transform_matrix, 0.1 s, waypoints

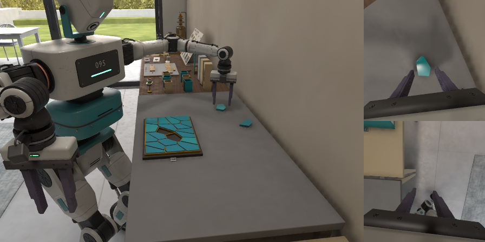R 390 -421 141, 0 0 -100, -86 -50 0, 55. L 424 546 40, 0 0 -100, 97 25 0, 69. Base. Camera 838 -666 568, -42 79 -45, 88 47 0
right matrix: 0.504 -0.864 0.000 0.390 -0.864 -0.504 0.000 -0.421 0.000 0.000 -1.000 0.141; gripper: 0.055
left matrix: -0.246 0.969 0.001 0.424 0.969 0.246 0.001 0.546 0.001 0.001 -1.000 0.040; gripper: 0.069
base: 0.000 0.000 0.000

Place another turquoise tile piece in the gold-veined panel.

right matrix: 0.498 -0.867 0.003 0.390 -0.867 -0.498 -0.004 -0.420 0.005 -0.001 -1.000 0.141
left matrix: -0.245 0.969 0.001 0.424 0.969 0.245 0.001 0.546 0.001 0.002 -1.000 0.021
